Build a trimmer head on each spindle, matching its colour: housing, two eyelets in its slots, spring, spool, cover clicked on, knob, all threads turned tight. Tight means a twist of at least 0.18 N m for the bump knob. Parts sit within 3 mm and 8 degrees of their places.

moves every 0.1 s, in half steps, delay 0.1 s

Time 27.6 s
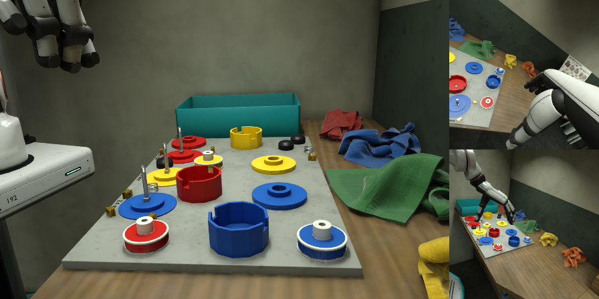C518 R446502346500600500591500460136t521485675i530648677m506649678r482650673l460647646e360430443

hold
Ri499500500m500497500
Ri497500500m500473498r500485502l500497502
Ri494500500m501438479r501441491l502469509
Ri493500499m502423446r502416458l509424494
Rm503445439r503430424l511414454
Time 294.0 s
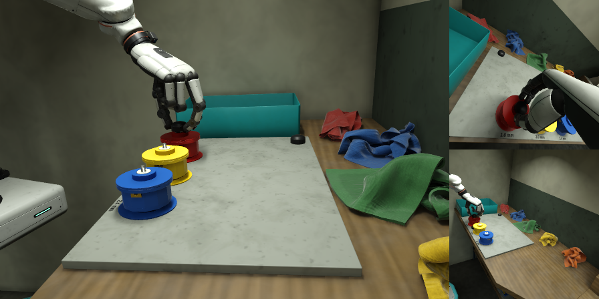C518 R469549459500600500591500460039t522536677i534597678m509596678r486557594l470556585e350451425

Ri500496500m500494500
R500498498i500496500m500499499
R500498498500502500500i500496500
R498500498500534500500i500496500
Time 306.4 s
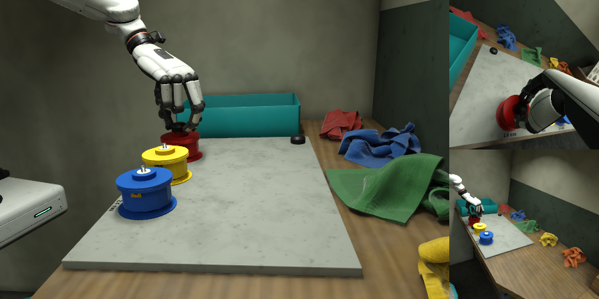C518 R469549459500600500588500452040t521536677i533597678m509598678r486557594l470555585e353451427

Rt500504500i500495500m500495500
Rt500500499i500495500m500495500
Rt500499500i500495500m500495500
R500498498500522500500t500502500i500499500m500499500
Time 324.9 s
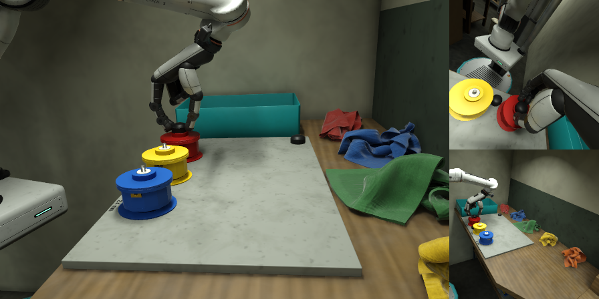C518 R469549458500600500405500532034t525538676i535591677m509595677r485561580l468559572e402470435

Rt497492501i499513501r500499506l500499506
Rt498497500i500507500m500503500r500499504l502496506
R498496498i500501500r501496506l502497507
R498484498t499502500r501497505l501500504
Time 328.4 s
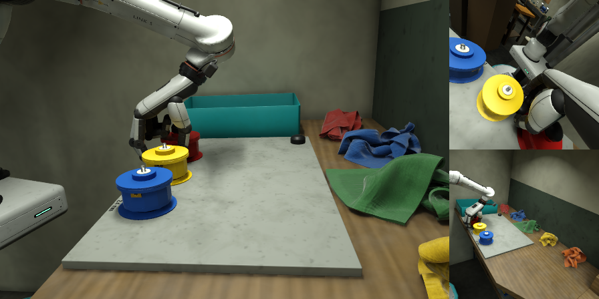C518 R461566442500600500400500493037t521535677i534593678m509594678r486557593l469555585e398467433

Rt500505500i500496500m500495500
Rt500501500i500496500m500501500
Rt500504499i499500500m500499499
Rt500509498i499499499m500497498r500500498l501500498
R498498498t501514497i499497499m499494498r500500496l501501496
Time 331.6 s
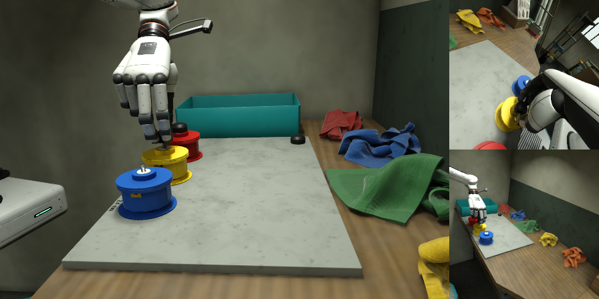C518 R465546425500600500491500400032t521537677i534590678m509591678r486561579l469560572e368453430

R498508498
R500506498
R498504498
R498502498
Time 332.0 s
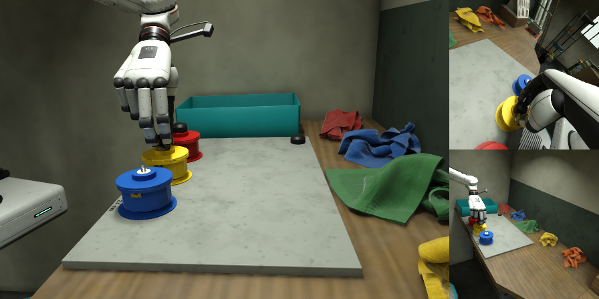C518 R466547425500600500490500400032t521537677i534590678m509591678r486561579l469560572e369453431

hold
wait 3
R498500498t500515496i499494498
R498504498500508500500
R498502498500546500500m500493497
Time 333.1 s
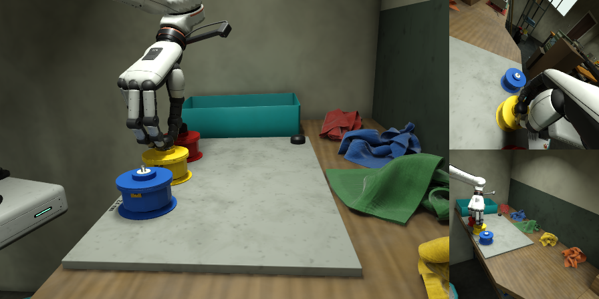C518 R465548425501600500439501421031t520538676i534590677m509591678r485561580l469560572e383459433

R498502498502610502500
R496500501502610500500
R498500500502604500500t502512498i499494499m500493498
R498500498504598499500t501505499i499498499m500497499
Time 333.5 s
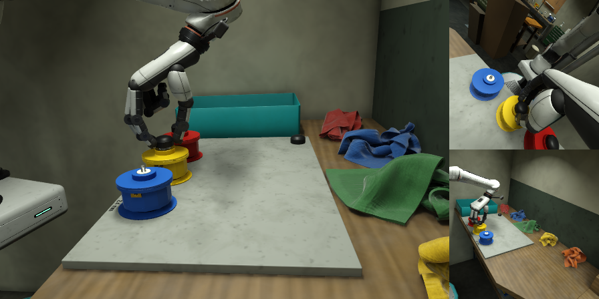C518 R465548425501600499400500493031t520538676i534590677m509591678r485561580l469560572e396465427

R498500498504592499500t500499500i500500499m500501500
R498500500504576497500t499499500i500501500
R498498500502540498500t500498500i500502500m500502500
R498498498502514498500t500498500i500502500m500502500
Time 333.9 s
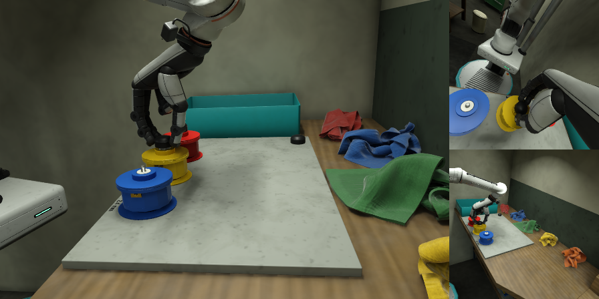C518 R465548425500600499418500558034t520537676i534592677m509593678r485561580l469560572e395465420

Rt500495500i500505500m500505500r500500501l500500501
Rt501494500i500510500m500508500r500497504l500499502
Rt501496500i500508501r500497509l501497507
Rr500500507l502497508
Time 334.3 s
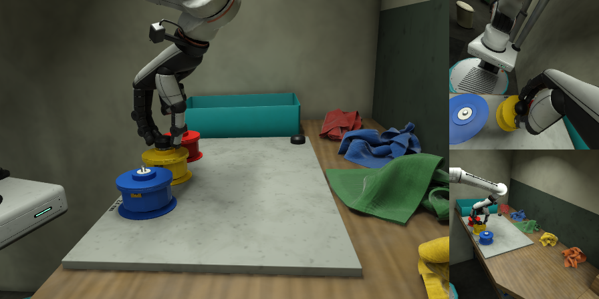C518 R465548425500600500422500563047t520531676i534600678m509600678r486559582l468559574e394464419

Rt501500500r500499504l501499504
Rr500500503l500500502
R496496501500486500500r500500503l500500502
R496496499500450500500r500500503
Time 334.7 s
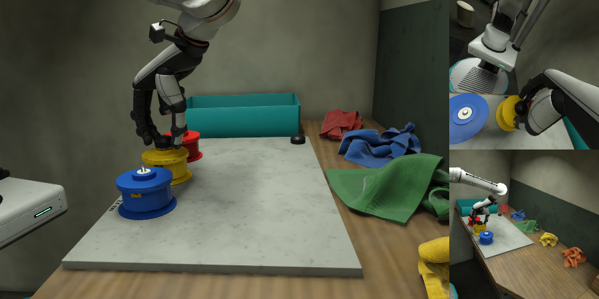C518 R465548425500600500422500563050t521531676i534602678m509602678r486558588l469557580e394464419

R498498500500420500500r500500503l500500502
R500498500498408500500l501500502
R500498500498402500500r500499502
R500498500498396500500l501499501
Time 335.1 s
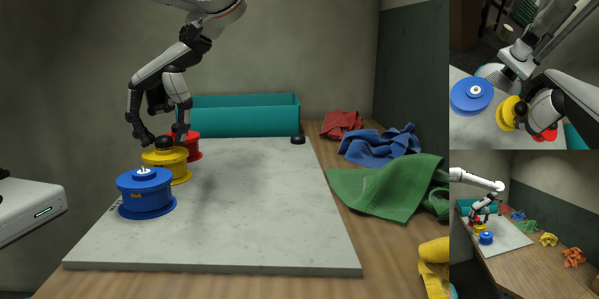C518 R465548425501600501400501507050t521531676i534602678m509602678r486558592l469557583e396465426

R498498500496392501500l500499501
R498498498496388501500l500499501
R498498498496388501500
R498496498496388501500
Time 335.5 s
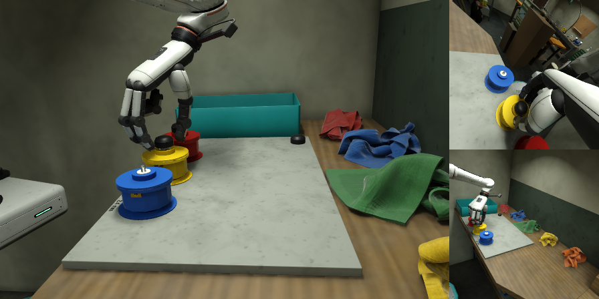C518 R465548425501600501420501440050t521531676i534602678m509602678r486557593l469556584e389461432

R498496500498388498500
R498496500500390498500
R498496500500394498500
R498496500500396498500
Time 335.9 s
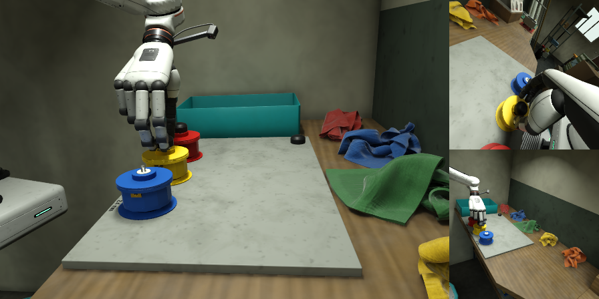C518 R465548425500600501502501400050t521531676i534602678m509602678r486557594l469555584e363452429

R498498500499396496500
R498498500499404496500t500504500i500494500m500496500
R496498501499418496500t500505500m500495500
R496496501502430498500i500494500m500495500
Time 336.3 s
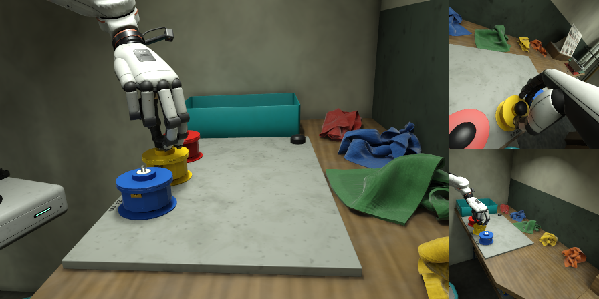C518 R466548425499600500564500423048t521531676i534601678m509601678r486557594l469555584e346451424

R498496498502436498500t500504500i500494500m500495500
R500496498501460496500t500503500i500494500m500495500
Rt500504500i499493500m500495500
Rt500499500i499493500m500495500
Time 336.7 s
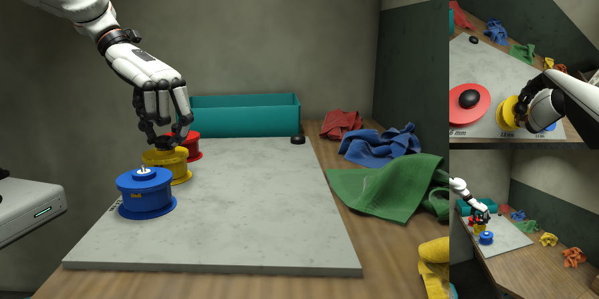C518 R465548426500600500591500458036t521536677i534593678m509594678r486557594l469555584e336451423

Rt500503499i499497499m500499499
R498500498500506500500t501509498i499496498m500497498r500501497l501500498
R498500498500528500500t501516496i499494497m499495497r500500496l501501496
R498498498500554500500t501513497r500500496
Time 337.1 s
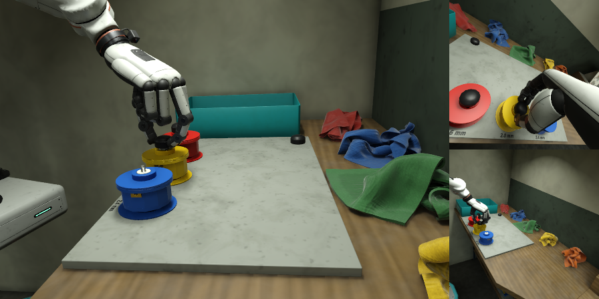C518 R465548426501600500590499457033t521537676i534591678m509593678r486557593l470555584e336451423

R500498498500566500500t501510498m500495499r500500496l501501496
R500498498500576500500t501511498m500495498r500500496l501501497
R500498498500590502500t501513497i499492498m500494498r500501496l501501497
R500498498498600502500r500501496l500501497
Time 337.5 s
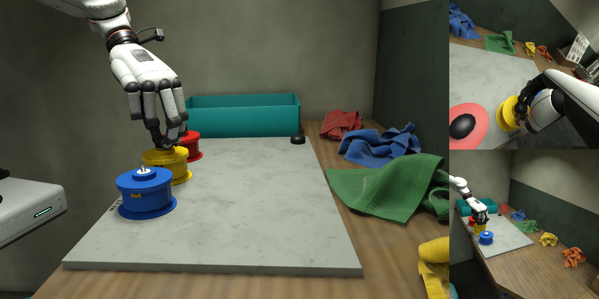C518 R465548426502600501560500420032t522538676i534591678m509592677r486557587l470557579e346451424

R500498498498602502500r500501496l500501497
R500498498500606502500t501514497r500501496l500501497
R497498496501610504500
R497498496501610504500r499501497l500501497
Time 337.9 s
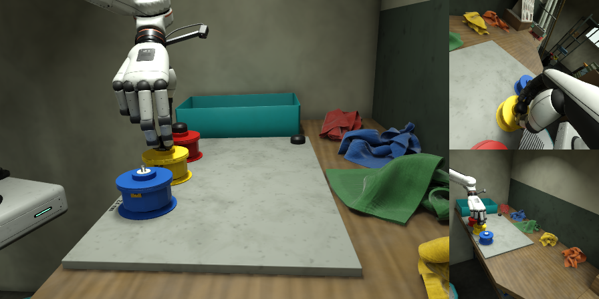C518 R465548425502600500486500401031t521538676i534590678m509592677r486558583l470558575e369454431

R498500498503612504500
R498498498502610502500r499502498
R498498498502612502500
R498498498502606502500
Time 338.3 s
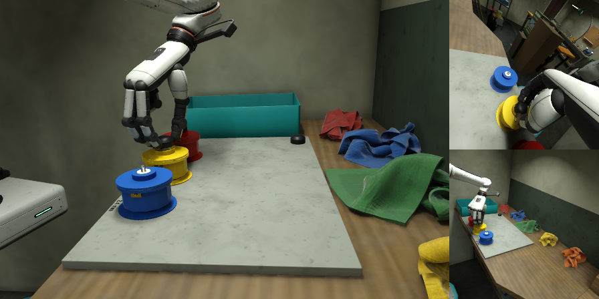C518 R465548425501600499416500445031t521538676i534590678m509592677r486559580l469559572e390462432

R498498498504604501500
R498498500504600499500t501509498i499496499m500497499
R496498499504596499500t500502500i500499500m500499500
R496498499504590497500t500499500i500501500m500501500
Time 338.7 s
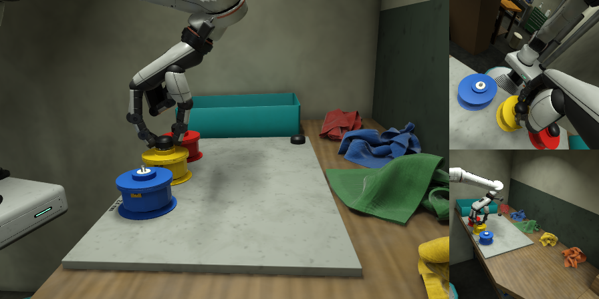C518 R465548425500600498405500530032t520538676i534590678m509592677r485560579l469559572e397466423

R498496500504562497500t500499500i500502500
Rt501498500i500503500m500502500
R500498498504474497500t501498500i500503500m500503500
R498498498504432497500t501494500i500509500m500507500r500499502l500499502
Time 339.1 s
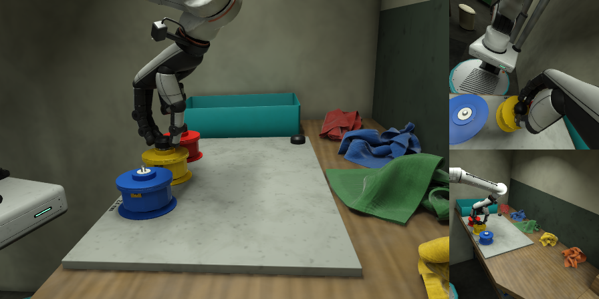C518 R465548425499600499420500560036t520535677i534593678m509594678r485560579l469559572e395465420

R500500500502412500500i499509500m500507500r501496505l501496504
R500500500500404500500t500497500r500498509l501497507
R500500500498398500500r500499506l501499505
R498498500498394500500m500501500r500500503l501500503
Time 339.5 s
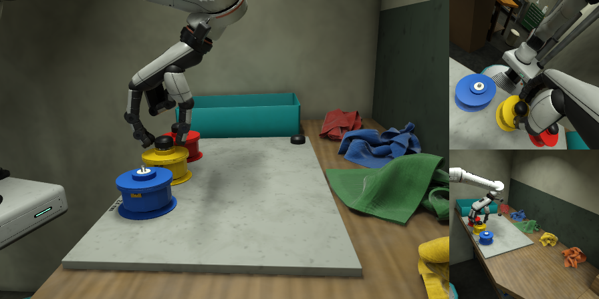C518 R465548425501600501400501506049t521530677i534602678m509601678r486557585l469556576e397466426

R498496500498390500500t501500500r500500503l500501504
R498496498498390500500
R498498498498390500500r500500503l500500502
R500498500498386498500r500500503l500500502
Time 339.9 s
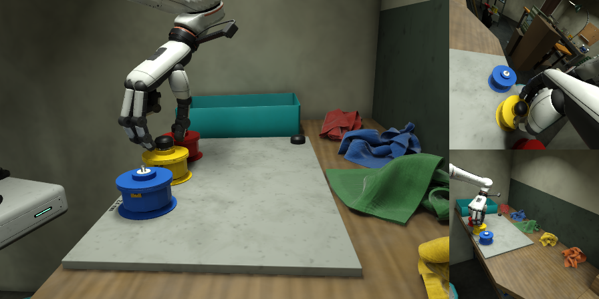C518 R465548425500600501434501425050t521530677i534602678m509602678r486557590l469557582e383458433

R500496500498386498500r500500503
R498496500498390498500l501499502
R498496500500394498500
R496498501500398498500r500500501
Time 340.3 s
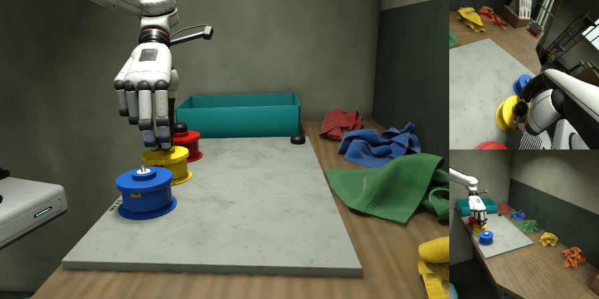C518 R466548425500600500503500400050t522530677i534602678m509602678r486557593l469556584e366453430

R496498501500398498500t500502500i500498500m500499500
R498498500502410498500t500505500i500494500m500496500
R498496500502424498500
R496496501502432498500t500504500i500494500m500496500
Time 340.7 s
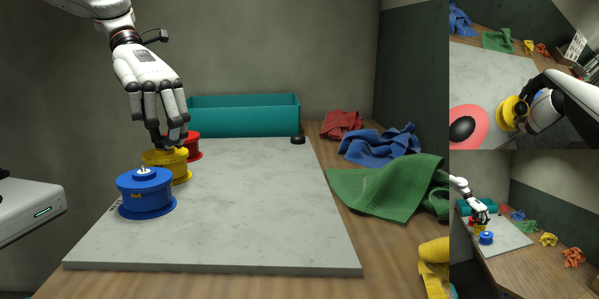C518 R466549425499600500569501428046t522532677i534600678m509601678r486557594l470556584e344451424

R498496500501448496500t500504500i500494500m500496500
R500496498501474496500i500494500m500496500
Rt500504500i500494500m500496500
Rt499499500i500499500m500496500
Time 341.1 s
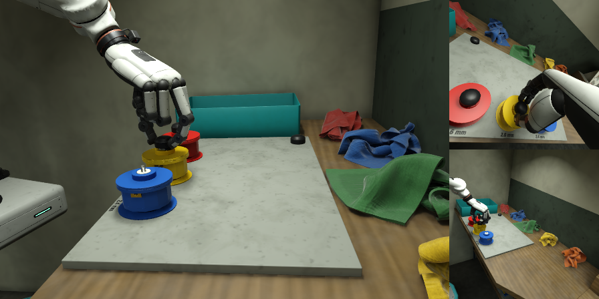C518 R465548426500600500591500458036t522537677i534592678m509595678r486557594l470556584e336451423

Rm500496500
R498500498500516500500t500504499i500496499m500499500
R498500498500542500500t500510498i499493498m500498498r500500497l500500498
R500500498500562500500t501513497i499491498m500496498r500500496l501500496
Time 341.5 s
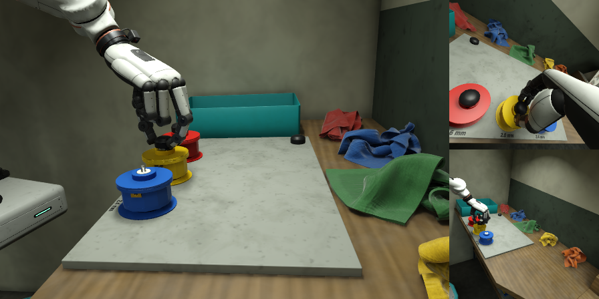C518 R465548426501600501589500454034t521536677i534592679m509593678r486557594l470556584e336451423

R500498498500572500500t501514497i498491498m500494498r500500496
R500498498498584500500t502515497i498491498m500494498r500500496l501501496
R500498498498596502500i498491497r500500496l501501496
R500498498498604502500r500500496
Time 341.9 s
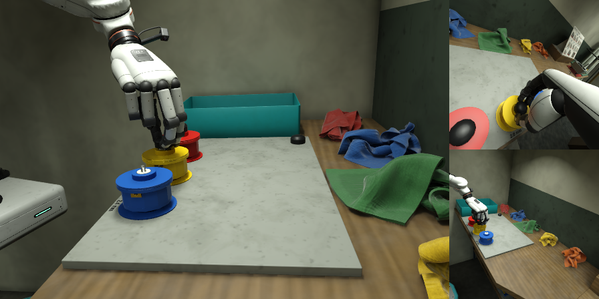C518 R465548426502600501553500415032t521538676i534590679m509592677r486557589l470556580e348451425

R500498498500604502500r500501496l500501497
R500498498500606502500t502516496r500501496l500501497
R498498498501608504500
R498500498501612504500r499501497l500501497
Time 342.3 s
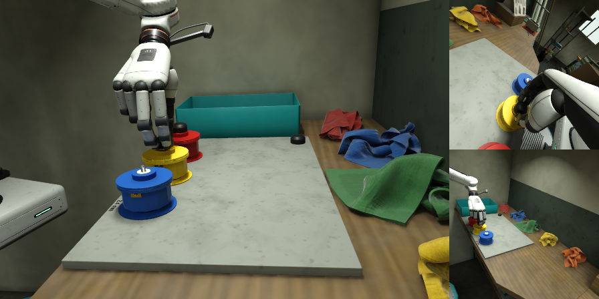C518 R465548425502600500476501403032t521538677i534590678m509592677r486557584l470557576e372454431

R498498498500610502500
R498498498502610502500
R498500498502612502500r500502498l500501499
R498498498502606502500
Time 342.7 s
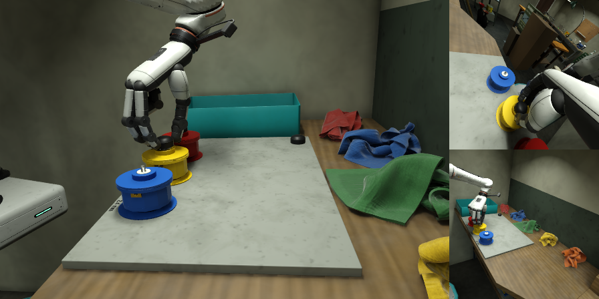C518 R465548425501600499412500453031t521538676i534590678m509592677r486558581l469559573e392463431

R498498498504602499500t502514497
R496498499504598499500t501506499i499496499m500498499r499500500
R496498499504594499500t500499500i500501500m500501500r500499501l500499501
R498498500504578499500t500499500
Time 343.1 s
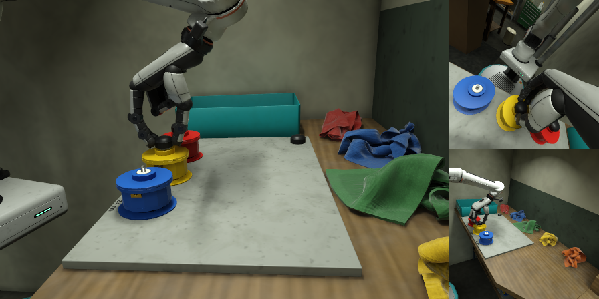C518 R465549425500600498405500530032t520538677i534590678m509592677r486560580l469559572e397466423

R498496498504544497500t500499500i500502500m500502500
R498496498504500497500t501498500i500502500m500502500
R498498500502452498500t501496500i500504500m500504500
R500498500502420498500t501493500i500510500m500507500r500499503l500500503
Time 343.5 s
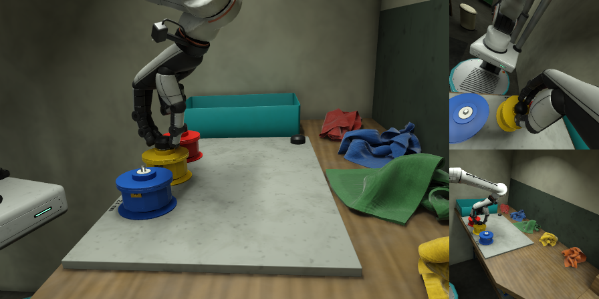C518 R465548425500600500419500559036t520536677i534593678m509595677r486559581l469558573e394464420

R500498500500404500500t500496500r500499509l500500505
R498498500498400500500i500505500r500499508l501499504
R498500500498392500500r500499504l502496505
R498498500498390500500r500500503l502497505
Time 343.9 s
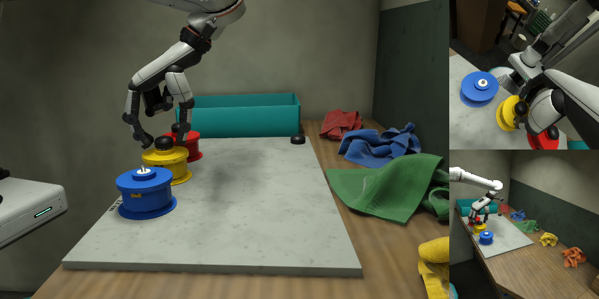C518 R465548425501600501400501495050t521530677i534602678m509601677r486557588l469558578e396465427

R500498500498388500500r500500503
R500496498498390500500l500500503
R498496498498388500500r500500503l500500502
R498496500498388498500
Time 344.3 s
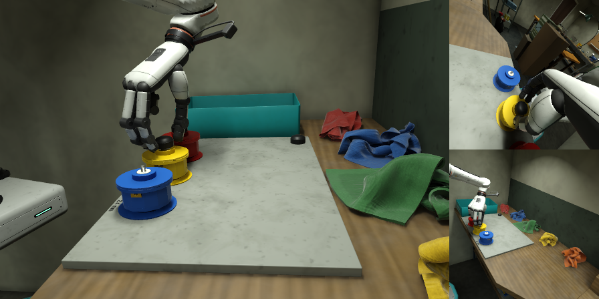C518 R465549425500600501436501423050t521530677i534602678m509602677r486557592l470555583e384459432

R498496500498390498500
R498496500498390498500
R498498502500394498500
R498498502502400498500
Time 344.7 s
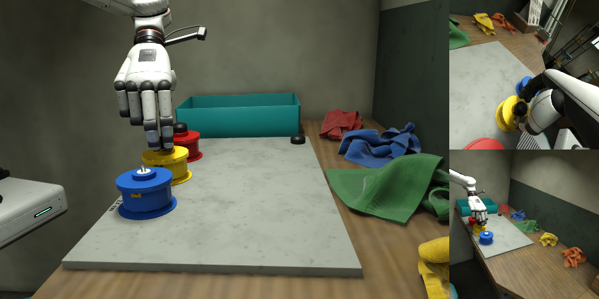C518 R466549425500600500515500401050t521530677i534602678m509602677r486557594l470555584e362452429

R498498500502406498500t500505500i500494500m500496501
R496496499501420496500
R496496499501428496500t500505500i500494500m500496500
R498496500501438496500t500504500i500494500m500494500
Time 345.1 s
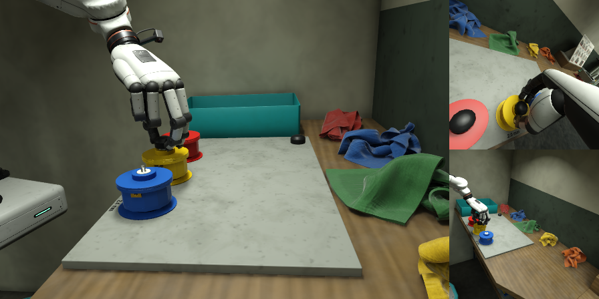C518 R465549426499600500575501434042t521534677i534597678m509599678r486557594l470555584e342451423

R500496498501464496500t500504500i500494500m500494500
Rt500504500i500494500m500495500
Rt500499500i500498500m500494500
R500498500500500500500t500505499i499497499m500498499r500500499
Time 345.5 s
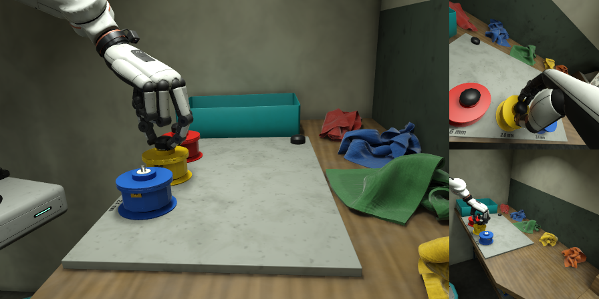C518 R465548426501600500591500458034t521537677i534592679m509593678r486557594l470555584e336451423

Rt501511498i499495498m500496498r500500496l500501497
Rt501515497i499493498m500495497l501501496
R498498498500506498500t501511497i499495498m500496498r500500496
R498498498500530498500t501512497i499493498m500494498r500500496l501501496
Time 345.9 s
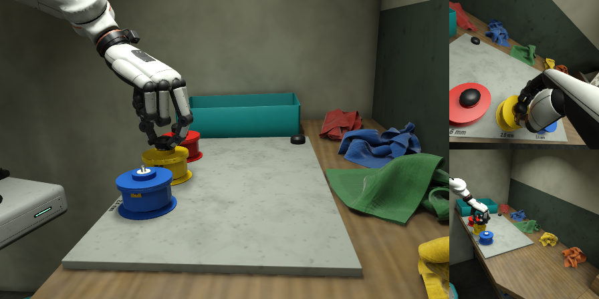C518 R465548426500600500591500458032t521538677i534591678m509592678r486557591l470556582e336451423

R500498498500556500500r499500496
R500498498500566500500t501513497i499492498m499493497r499500496l501501497
R500498498500578500500t501515497i498491498m499492498r500501496l500501497
R500498498500592502500t501516496m499492497r500501496l500501497
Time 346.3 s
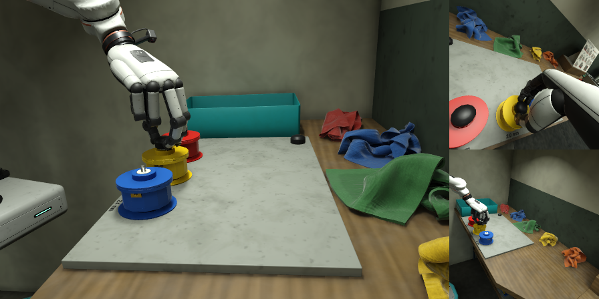C518 R465549426502600501571499430031t521538676i534591678m509592678r486557586l470557577e342451423

R500498498498600502500r500501496l500501497
R500498498499606504500l500501497
R500498498501606504500r500502498
R500498498500608502500
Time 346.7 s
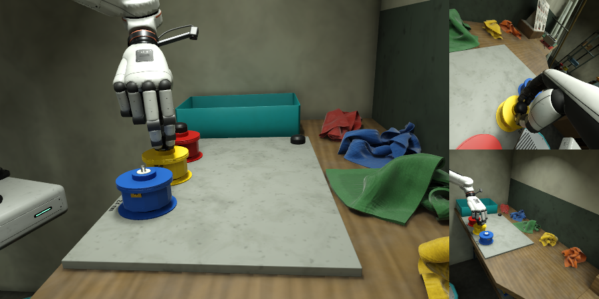C518 R465549425502600500494500400031t521538677i534590678m508591678r486558581l469558573e370454431

R498498498500608502500
R498498498503610504500r499502499l500501500
R498498498503612504500
R498498498502610502500
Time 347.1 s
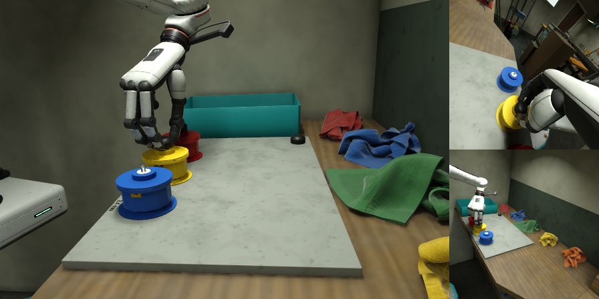C518 R465549425501600499422500437031t520538676i534590678m508591678r486560580l469559572e390462432

R498498498504610499500
R498498498504606499500
R498498498504604499500t501509498i499495499m500496499
R498498498504600499500t500501500i500499500m500499500
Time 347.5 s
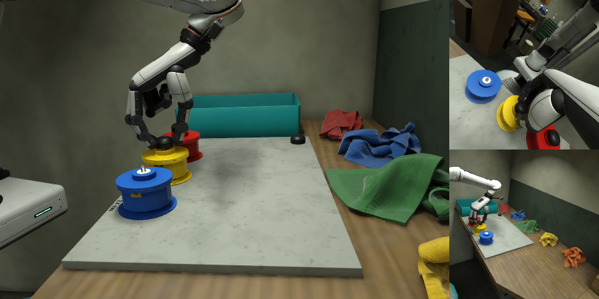C518 R465549425501600498400501504031t520538676i534590678m508591678r486561580l469560572e397466426

R498498498504588499500t500499500i500501500m500501500
R498496500504552497500t500499500i500502500m500502500
R498496498504512497500t501498500i500502500m500502500
R498498498504466497500t501498500i500503500m500502500
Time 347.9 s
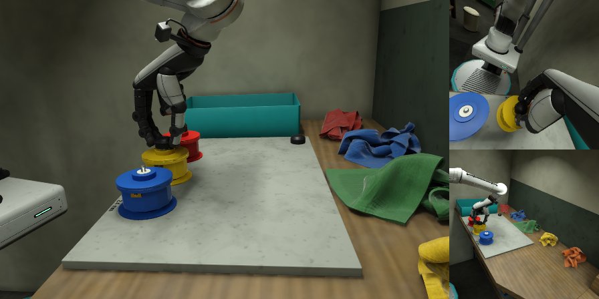C518 R465549425499600498421500561035t520536677i534592679m508593678r486561580l469560572e395464420

R498500500504428497500t501492500i500510500m500508500r500498503l500499502
R500500500502408498500t501494500r500499505l501497507
R500498500498398500500t501497500r501496507l501498505
R498498500498394500500m501502500r500498508l501498507
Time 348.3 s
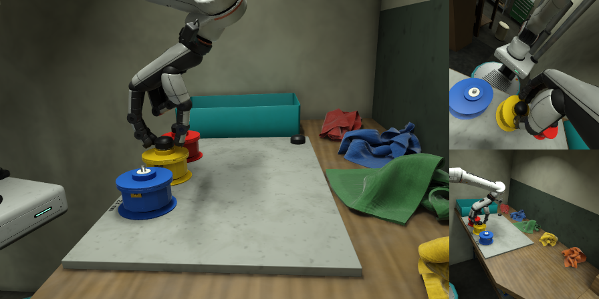C518 R465549425501600501402501521049t521530677i534601679m508600678r486559583l469558575e397466424

R498498500498390500500r500499507l500500504
R498498498496390501500
R500498500496386501500r500500503l501500502
R500496500498388500500r500500502
